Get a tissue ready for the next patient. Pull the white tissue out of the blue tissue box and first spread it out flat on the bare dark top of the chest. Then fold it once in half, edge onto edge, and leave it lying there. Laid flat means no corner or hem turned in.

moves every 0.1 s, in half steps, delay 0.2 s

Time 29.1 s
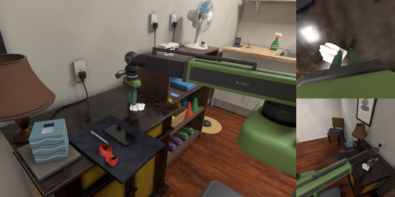C527 R481628484502600501435501576029e503561472

R497488501526500472500
R499480502529498469511
R502476496527492470500
R505478494522484475521
R510484487516474483500
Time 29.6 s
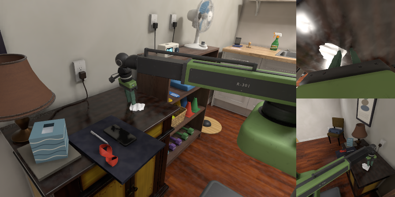C527 R481626484518597516435500576039e493561465

R512488483509464489511
R515494481504460495500
R515496481502458496511
R516498479501458498500
R516498479503458499511
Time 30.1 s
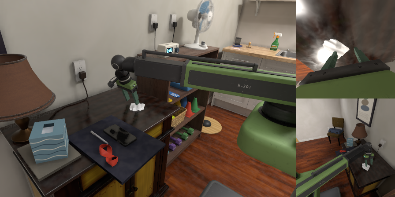C527 R483623481523593529421500561071e490561454

R516500479502458501500
R516500479502456501510
R515500481500456500500
R515498481502458501506
R515498482502464501500
